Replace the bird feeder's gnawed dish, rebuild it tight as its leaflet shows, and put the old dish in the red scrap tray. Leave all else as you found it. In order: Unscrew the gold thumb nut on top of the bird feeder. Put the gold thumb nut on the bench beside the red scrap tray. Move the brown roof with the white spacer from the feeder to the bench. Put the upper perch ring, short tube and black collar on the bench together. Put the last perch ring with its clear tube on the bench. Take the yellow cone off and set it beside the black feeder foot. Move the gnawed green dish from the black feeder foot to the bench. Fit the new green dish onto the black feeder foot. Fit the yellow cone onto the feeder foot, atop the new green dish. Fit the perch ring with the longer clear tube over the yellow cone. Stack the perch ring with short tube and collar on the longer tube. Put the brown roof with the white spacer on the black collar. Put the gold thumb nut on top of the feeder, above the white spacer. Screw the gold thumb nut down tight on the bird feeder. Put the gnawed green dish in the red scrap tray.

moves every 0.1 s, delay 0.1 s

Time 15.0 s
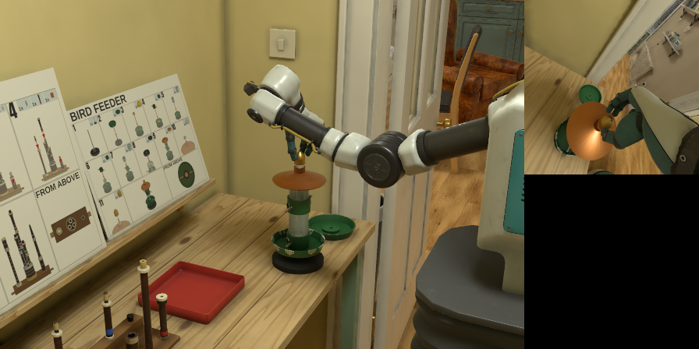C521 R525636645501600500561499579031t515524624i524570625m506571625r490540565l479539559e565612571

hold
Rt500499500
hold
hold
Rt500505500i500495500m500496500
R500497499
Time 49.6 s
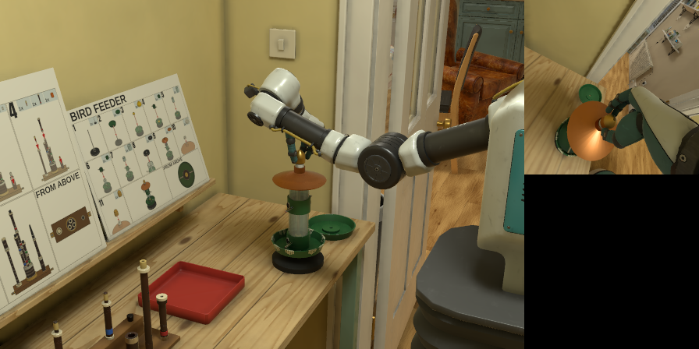C521 R525636645500600501561499579029t515525624i524569626m507569626r490540566l479539560e566612571

Ri500494500m500494500
R500498498500500500500t500499500i500494500m500499500
Rt500503499i500497499m499497498
R500499498500498500500t501510497i499495498m499494497r500501498l500500498
R500498498500486500500t501517496i499494498m499491497r500500497l501500497
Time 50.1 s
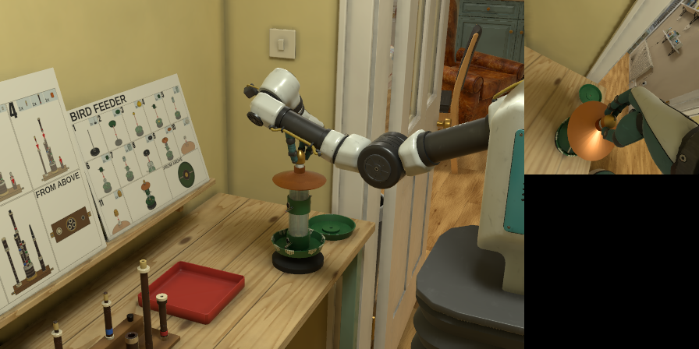C521 R525636645500600500560499580021t515528624i524562626m506565625r490540565l479539559e565612571

R500498498500473500500t501512497i499495498m500493498r500500497
R501498498500458500500r500500497l501501497
R501498499500448501500r500500497
R501498499500442501500r500500497l500500498
R501498499500441500500t499513496i499494498m500493497r500500497l500500498
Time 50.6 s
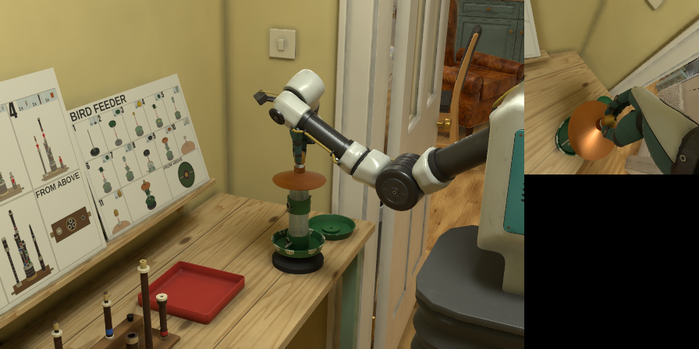C521 R525636645500600500491500600019t516529624i524562625m506564625r490540561l479540555e580626573

R501498499500441500500t499515496i499493498m500492497l500500498
R501498499500442501500t499516495r500501497l500501498
R501497499500441501500l500501498
R501497500500441501500
R500497500499443500500r499501499l500501499
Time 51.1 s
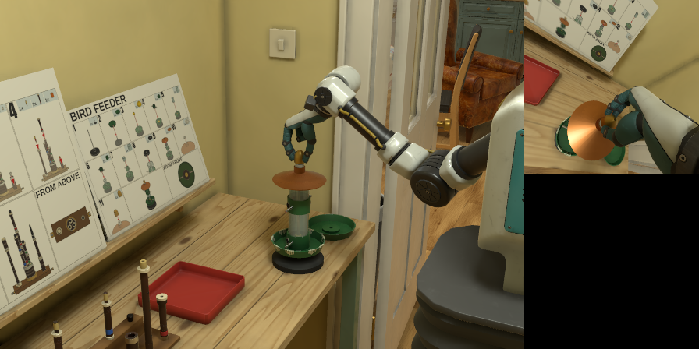C521 R525636645500600500410500544019t516529624i524561625m506563625r491541557l479541552e599625587

R500497500499446500500
R500497500499451501500
R500497501499457501500t498516495r500502499
R500498500499461500500
R500498500500468500500
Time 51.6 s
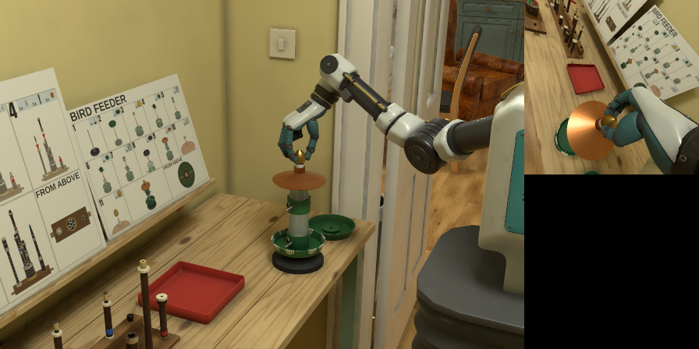C521 R525636645500600500407500463019t517529624i524561625m506564625r490543556l478542551e590608594

R500498500500476500500
R500498500500481500500
R500498499499484500500
R501498498500491500500
R501498497500496499500
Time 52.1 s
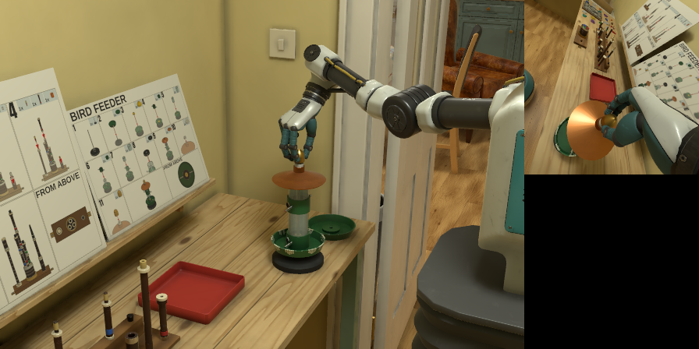C521 R525636645499600499423499436019t517529624i524562625m507564626r490543556l478542551e580591595

hold
hold
Rt497515496i498492498
R500497498
R500494498
R500492498
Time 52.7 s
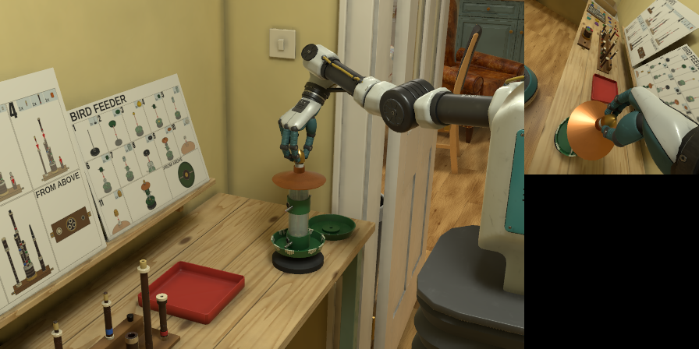C521 R525636645500600499424499435019t516529624i524562625m507564626r490543556l478542551e579590595

R500490498500501500500
R501490498
hold
Rt499513496i499495498
Rt500510497i499496498m500493497
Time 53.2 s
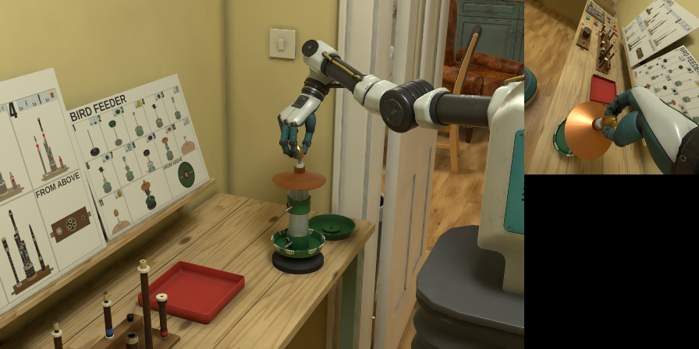C521 R525633646499600499424499435019t513529624i524561625m506565626r490543556l478542551e580590595

Ri499496499
hold
Rt501511497
R501496497
R501493497
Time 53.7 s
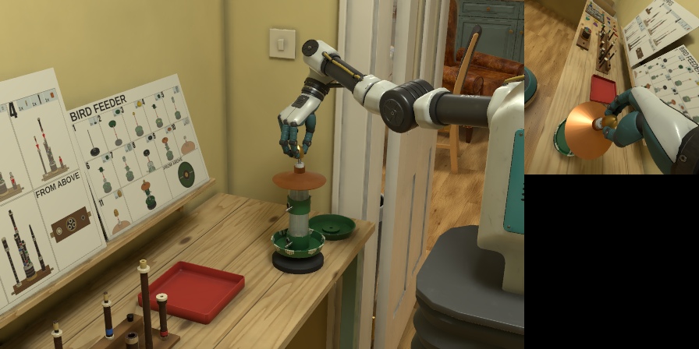C521 R525633645500600499424499435019t513529624i524561625m507565626r490543556l478542551e580590595

R501489496
R501485495500501500500
R499484492500503500500t502512497
R496488485500506500500t502514497i499495498m499492497
R494497477500510500500t502515496i499494498m499491497
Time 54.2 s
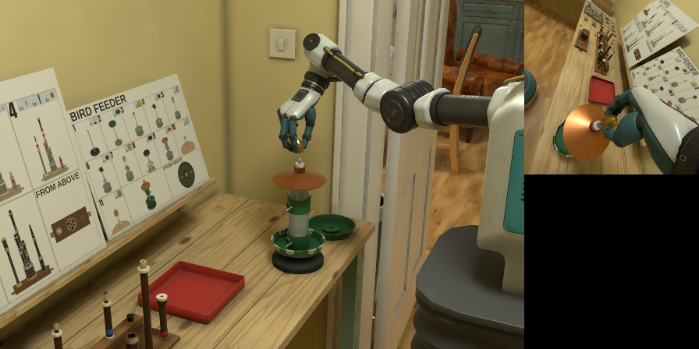C521 R524628644500600499422499438019t514529624i524561625m507565626r490543556l478542551e581595595

R491504471500513500500t502516495i499493497m500490496
R488510466500516500500m500490496
R485515460500518500500
R485520459500520500500
R485523462500520500500
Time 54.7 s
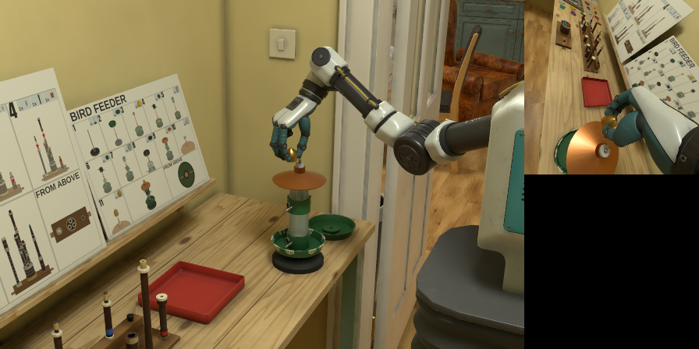C521 R518633629500600500408500460019t515529624i524561625m507564626r490543556l478542551e590619587

R486526467500521500500
R487528471500521500500
R488531475500521500500
R490533481500521500500
R491536486500521500500
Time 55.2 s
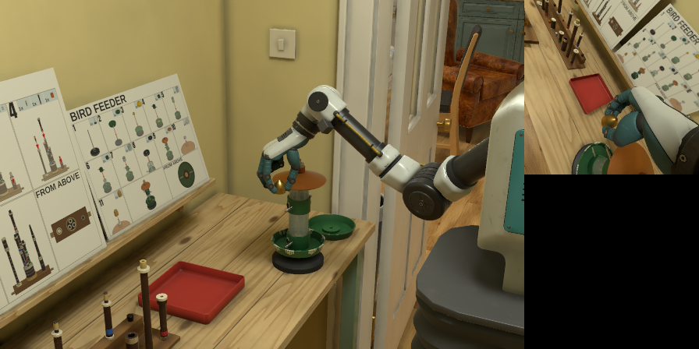C521 R511648614500600499400500496019t515529624i524561625m507564626r490543556l478542551e591635571

R492539491500520500500
R494543496501520500500
R496547502501521500500
R497551504501520500500
R497555505501517500500
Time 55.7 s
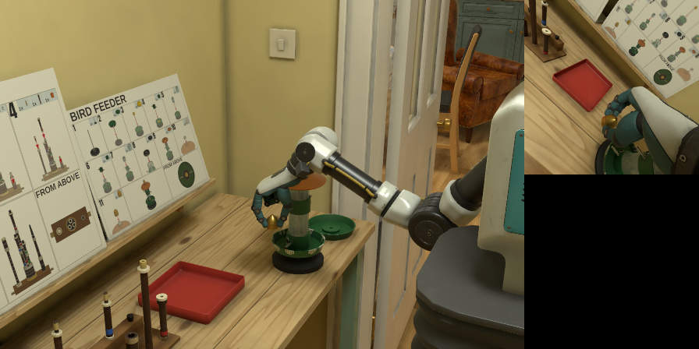C521 R508670612500600499405500532019t515529624i524561625m507564626r490543556l478542551e591643558

R498554504501512500500
R499548503501508500500
R500541501501505500500
R501533500
R501523500
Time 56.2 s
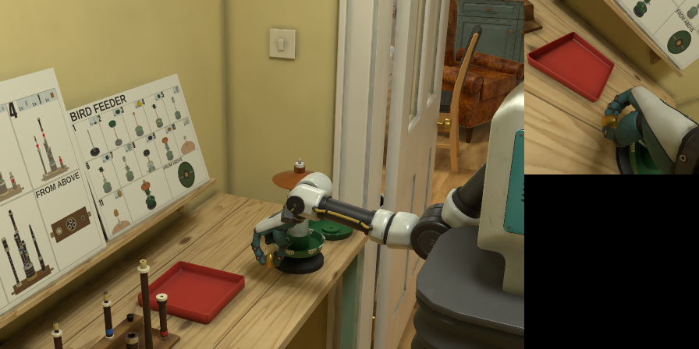C521 R507696614500600499412501548019t515529624i524561625m507564626r490543556l478542551e590644553

R500514499500500500500
R500507499
R500502499
hold
hold
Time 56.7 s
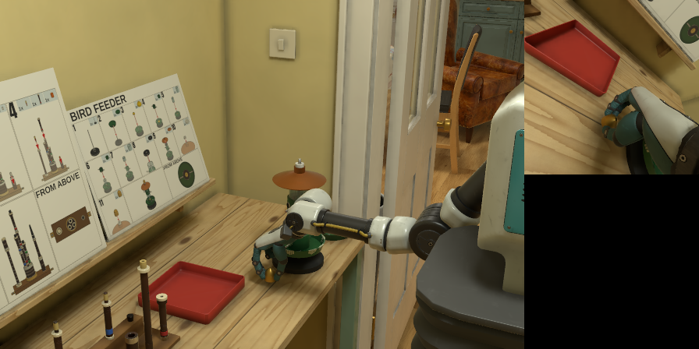C521 R507702614500600499412501548019t515529624i524561625m507564626r490543556l478542551e589644553

hold
hold
R500500499
R500503499
R500505499
R501506499
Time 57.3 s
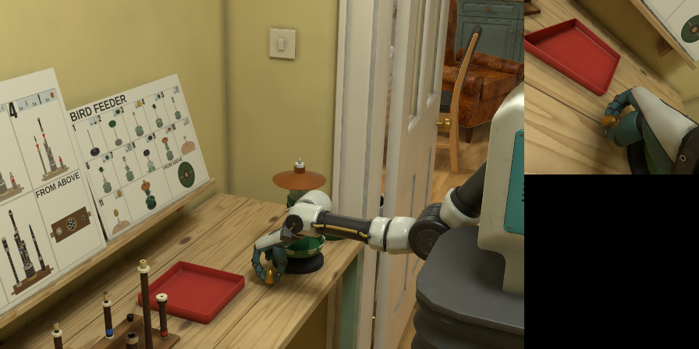C521 R507704614500600499412501548019t515529624i524561625m507564626r490543556l478542551e589644554

R501506498
R501504498
Rt503516495i498493498
hold
hold
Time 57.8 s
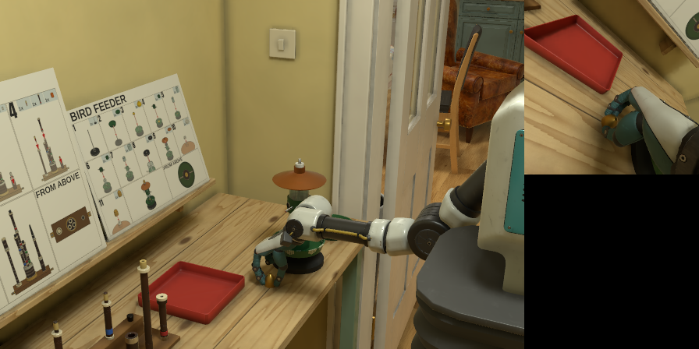C521 R507706614500600500412500548019t516529624i524562625m507564625r490543556l478542551e589644553

R500499499
Rt500512497i499494498m500493497
Rt500504499i500498499m500498499
R501499499t500499500i500501500m500501500
Rt500497500i500503500m500503500
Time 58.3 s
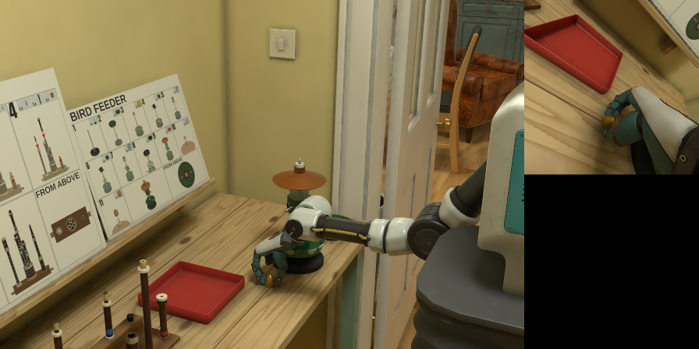C521 R507706614500600500412501548021t516528624i524562625m507565625r490543556l478542551e589644553

R501498499t500496500i500505500m500505500
R500495499t499488500i500514500m500513500r500498504l501498502
R500489499t499491500i500512500m500510500l500499503
R500480499t499495500i500507500m500505500r500498507l500498506
R501471499r500500504
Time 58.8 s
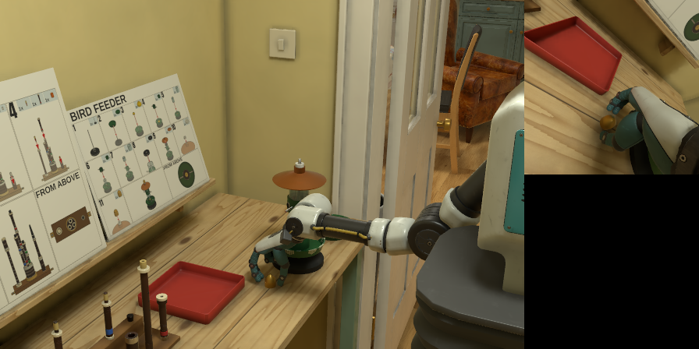C521 R507703614500600500412501548044t515518624i524576625m507577625r490541560l478540555e589644553

R505462497500501500500r500500504l500500503
R511455495500502500500l501500502
R522452490500503500500r500500502
R531451486500505500500
R538454483500506500500r500499501l500500501
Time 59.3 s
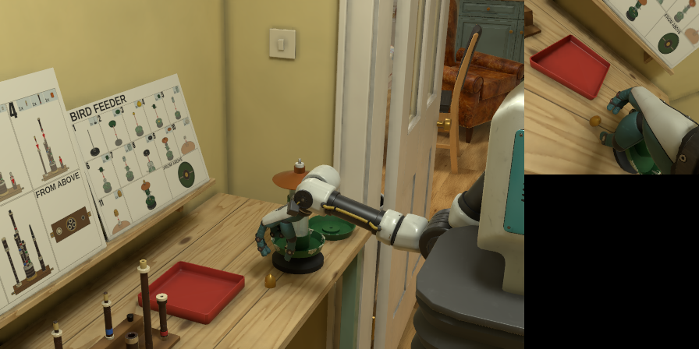C521 R514682611500600500414500552044t515518624i524576625m507576625r490541565l479539559e598648551

R540455483500506499500r500499501
R540456485500507499500
R540455488499507499500
R540454491499508499500
R538453496500508499500
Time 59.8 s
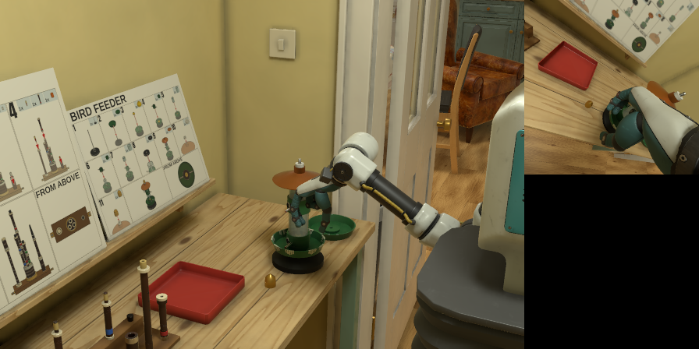C521 R534660604500600500421500562044t515518624i524576625m507576625r490540566l479539560e611651552

R536450501500508500500
R534451507499508500500
R530449516499509499500
R524451523500510499500
R513454529500510499500
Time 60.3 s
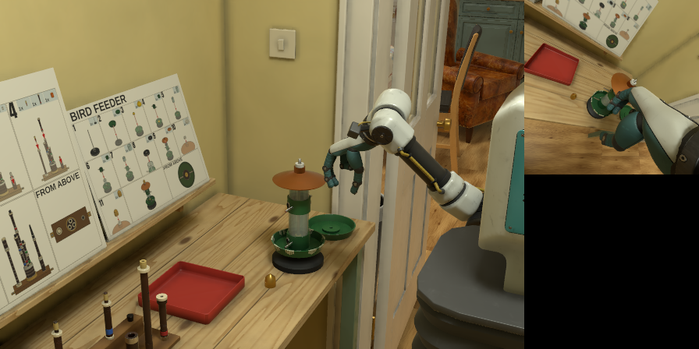C521 R551635610500600501432499573044t515518624i524576625m507576625r490540566l479539560e624641575

R501460533500510500500
R486467539500510500500
R474475541500509500500
R463484541500508500500
R458491539501508500500
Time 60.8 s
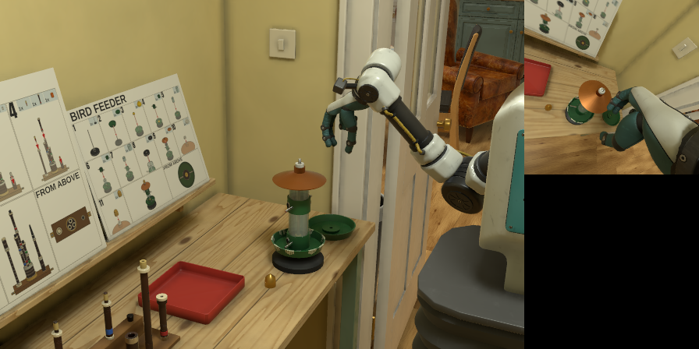C521 R544621630499600499445500583044t515518624i524576625m507576625r490540566l479539560e606630584

R458499534501506500500
R461504530501505499500
R471511523502504500500
R480515515502503500500
R490516507
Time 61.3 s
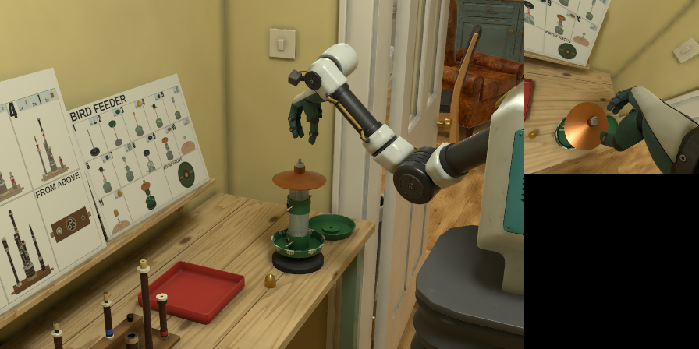C521 R527624644500600500452501588044t515518624i524576625m507576625r490540566l479539560e586624580

R495511502
R499506499
hold
hold
hold
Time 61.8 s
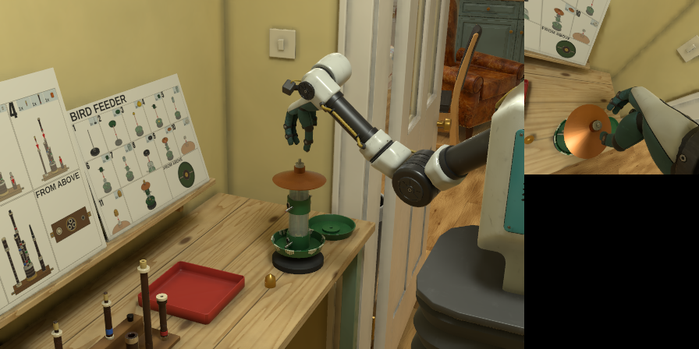C521 R525628645500600500452500588044t515518624i524576625m507576625r490540566l479539560e586625579

R500502499
R500508499t500507499i500497500m500496499r500500499l500500499
R500518498t500502500m500497500r500500501l501500500
R500524498t501510499i499495500m500495499r500500499l500500499
R500526498t500499500i500501500m500501500r500500501l500500501
R500521499i500501500m500501500
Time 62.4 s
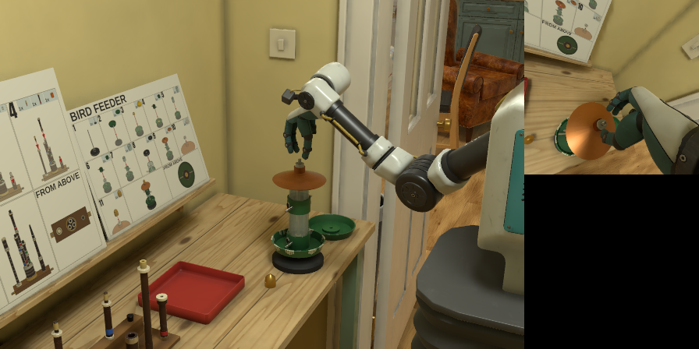C521 R525636645500600500452500588033t515524624i523572625m507572625r490540566l479539559e588629577

R500516498t499495501
R501509498
R501504498
hold
hold
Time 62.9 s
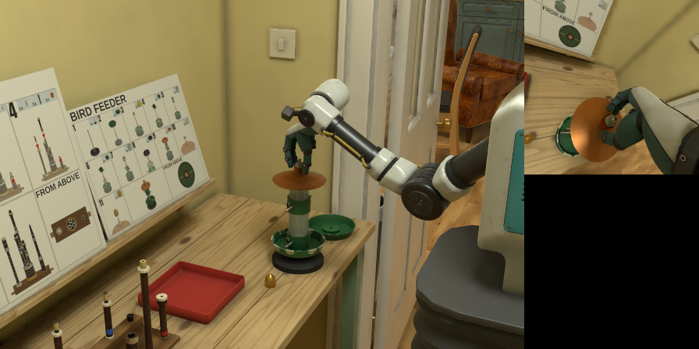C521 R525643645500600500452500588039t515520624i524574625m507573625r490540566l478539560e590631576

Rt500506500i500496500m500496500
hold
Rt500506500i500496500m500496500
Rt500505500i500496500m500496500
Rt500504500i500496500m500496500
Rt500505500i500496500m500496500
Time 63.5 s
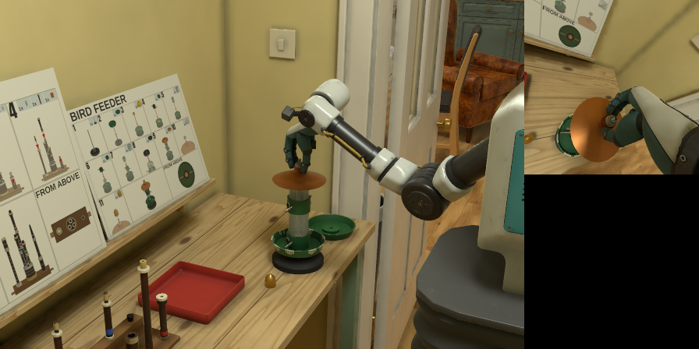C521 R525643645500600500452500588026t515527625i524568625m507568625r490540566l478539560e590631576

Rt500500499i500496500m500496500
Ri500496500m500501500
Rt500504499i500501500m500499500
Rt501510498i500500499m500498499r500500498l501500498
Rt501511498i499498499m500496499r500500497
Rt501507499m500497499r500500497l501500497
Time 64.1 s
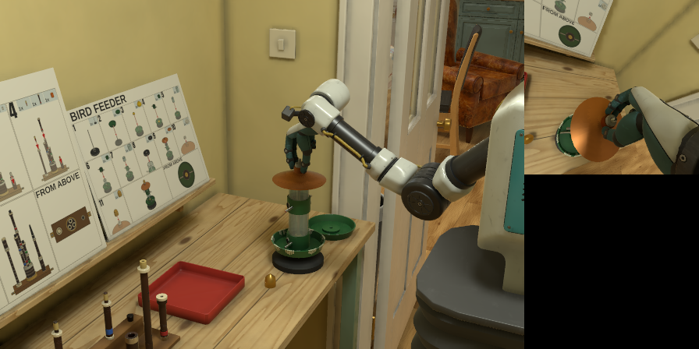C521 R525643645500600500452500588022t515529624i524565625m507566625r490540565l479539559e590631576

Rt501507499r500500497
R500495499t501508498m499496498r500500497l500500497
R500491499r500500497
R500485499m500496499r500500497l500500498
R500479499t500510498i500496499r500500497l500501498
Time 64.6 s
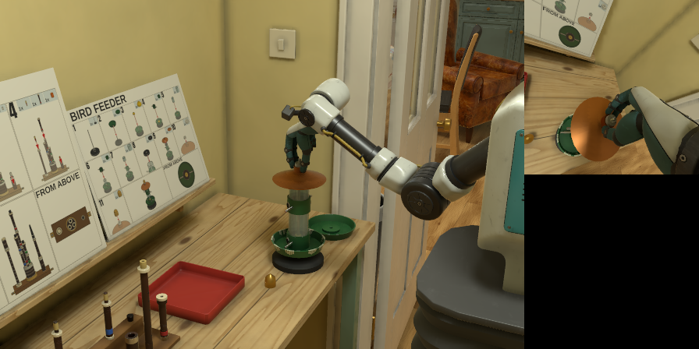C521 R525641645500600500452500588021t515529624i523565625m506565625r490540561l479539555e589630576

R500471499t500511497m500496499l500501498
R500465499t500512497i500496499r500501498l500501498
R500462499m500495498l500501498
R498465497
R490470494500499500500r499501499l500501499
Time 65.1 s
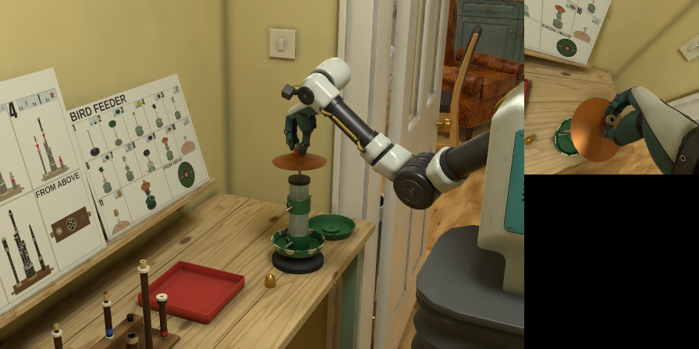C521 R525627645500600500452500588020t515530624i524565625m506565625r491541557l478541552e584624579

R481478489500497500500
R471486485500496500500
R466493483500495500500i499495499r500502499
R463503485500494500500
R464514489500493500500
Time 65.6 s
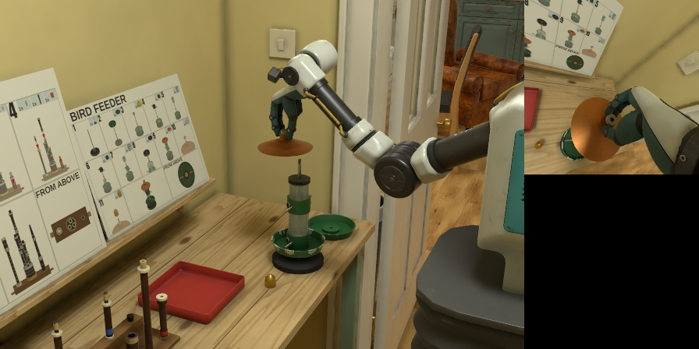C521 R512620640500600500447500585020t515530624i524565625m506566625r490542556l478542551e571617574

R466528493500492500500
R467538497501492501500
R469546501500492501500
R473547504500492501500
R478543505501493501500
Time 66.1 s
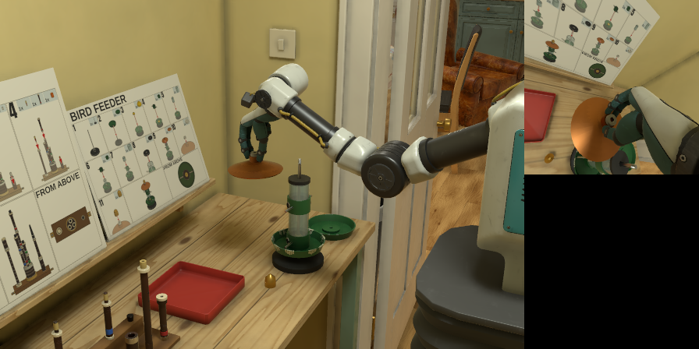C521 R495638639501600499436501577020t515530624i524565625m506566625r490543556l478542551e566615570

R482540504501494501500
R486531504501495501500
R490524503500496501500
R494515502
R497509501501499501500
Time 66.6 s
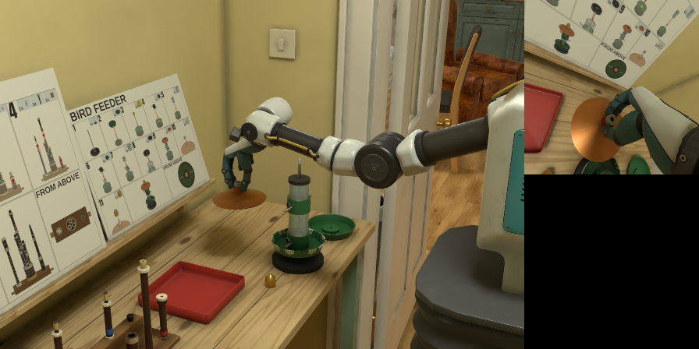C521 R487655641500600499429501570020t515530624i524565625m506566625r490543556l478542551e563610570

hold
R501499499
hold
hold
hold
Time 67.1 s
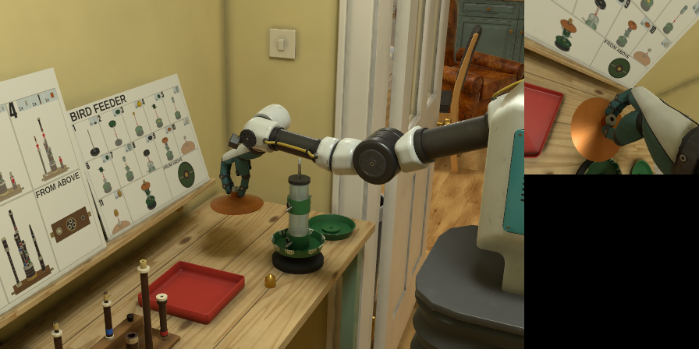C521 R486657642500600500428500570020t515530624i524565625m506566625r490543556l478542551e563609570

R501499498
R501504498e499502502
R501511498e498511502
R501519498e498519502
R501524498e498522502
